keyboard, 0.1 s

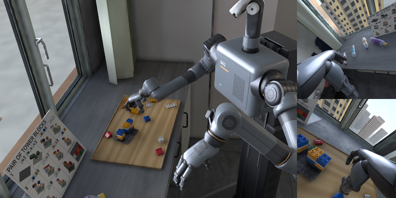R -157 1159 1527, -2 100 -1, -91 -2 42, 23, tips 17 19 109, 26 73 110, 6 44 74, -13 40 66. L 89 816 733, 0 100 0, 91 0 42, 96, tips 17 13 122, 29 -106 123, 6 -107 125, -18 -107 121. Base. Camera 1240, -4 58 82, 100 7 0

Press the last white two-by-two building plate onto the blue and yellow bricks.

R> d9 f5 w21 x10 thumb 0 8 -3 index 0 -7 -3 ring 0 0 -2
